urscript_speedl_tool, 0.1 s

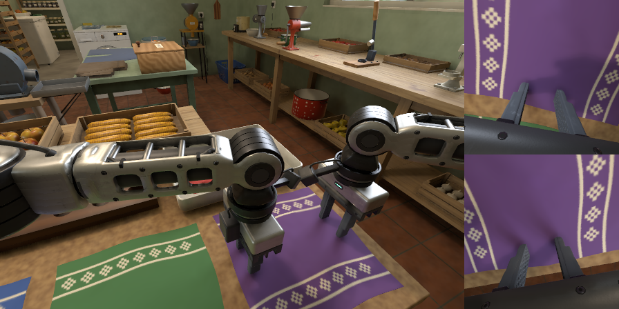R 205 371 293, -1 100 -1, -39 0 92, 38. L 28 371 224, 0 100 0, 38 0 -92, 38. Base. Head -12 35. Camera 1166, 0 57 82, 100 0 0

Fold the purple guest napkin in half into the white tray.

speedl(in_tool([0.000, 0.000, 0.016, 0.00, 0.00, 0.00]), a=5) # right
rq_move(167) # right
speedl(in_tool([0.000, 0.000, 0.011, 0.00, 0.00, 0.00]), a=5) # left
rq_move(167) # left
set_base([0.000, 0.000, 0.00])
set_head([0.00, 0.00])
